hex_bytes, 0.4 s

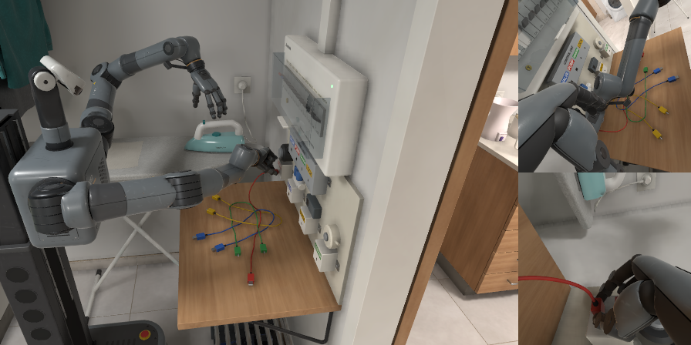R 81 711 1254, 69 71 17, -4 -20 98, 3, tips 16 33 123, 25 60 124, 6 45 63, -14 43 56. L -174 479 1267, 1 100 7, -72 -4 69, 96, tips 17 13 122, 29 -106 123, 6 -107 125, -18 -107 121. Base. Camera 815, 2 50 87, 100 -3 0

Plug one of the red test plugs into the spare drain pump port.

7CC7EA847800800800FFF8008008008008008008008008008008008008007FE7FE8057FB80E0008008008008008008008008008008008008007FD800803
